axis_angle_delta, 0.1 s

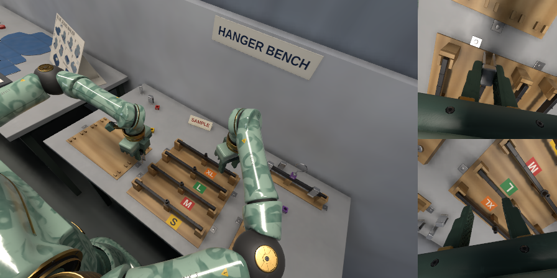R 550 -301 212, -1 0 -100, -86 50 0, 42. L 446 11 123, 1 1 -100, 99 14 1, 17. Base. Camera 190 -365 751, 60 26 -76, 53 -83 14

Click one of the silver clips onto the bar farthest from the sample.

right position: 0.0 0.0 0.0
left position: -3.8 -4.8 0.3; rotation: -0.12 0.03 -0.99 4.5; gripper: 0.8
